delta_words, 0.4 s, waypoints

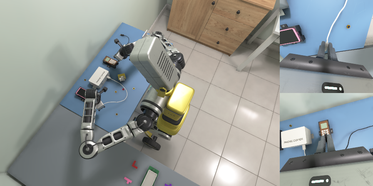R -175 1022 721, -54 79 29, 47 0 88, 8. L -262 1049 340, 0 100 0, 61 0 -79, 11. Base. Camera 1151, 0 92 38, 100 0 0

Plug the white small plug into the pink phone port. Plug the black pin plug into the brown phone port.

R right 39 down 22 near 31 tipaway 0 close 8 L left 15 down 8 away 14 cw 32 close 11 B500500500
